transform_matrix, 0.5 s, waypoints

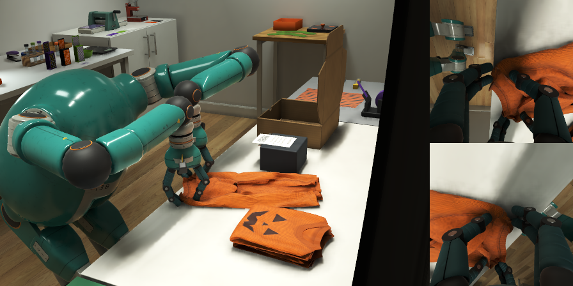R 431 -53 799, 3 2 -100, -81 -59 -4, 31, tips 0 -24 145, 12 24 147, -12 24 147. L 381 67 801, 3 1 -100, 99 10 3, 26, tips 0 21 145, 12 -22 146, -12 -22 146. Base. Camera 1066 -997 1408, -46 80 -38, 87 49 -3
right matrix: 0.589 -0.807 0.031 0.431 -0.808 -0.589 0.018 -0.053 0.004 -0.036 -0.999 0.799; gripper: 0.031; thumb: 0.000 -0.024 0.145; index: 0.012 0.024 0.147; middle: -0.012 0.024 0.147
left matrix: -0.099 0.995 0.031 0.381 0.995 0.098 0.010 0.067 0.007 0.032 -0.999 0.801; gripper: 0.026; thumb: 0.000 0.021 0.145; index: 0.012 -0.022 0.146; middle: -0.012 -0.022 0.146
base: 0.000 0.000 0.000

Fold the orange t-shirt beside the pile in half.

right matrix: 0.590 -0.807 0.031 0.434 -0.808 -0.589 0.018 -0.052 0.004 -0.036 -0.999 0.798; gripper: 0.000; thumb: 0.000 0.007 0.131; index: 0.012 -0.002 0.137; middle: -0.012 -0.002 0.138
left matrix: -0.099 0.995 0.031 0.383 0.995 0.098 0.010 0.067 0.007 0.032 -0.999 0.800; gripper: 0.000; thumb: 0.000 -0.009 0.131; index: 0.012 0.004 0.137; middle: -0.012 0.004 0.137
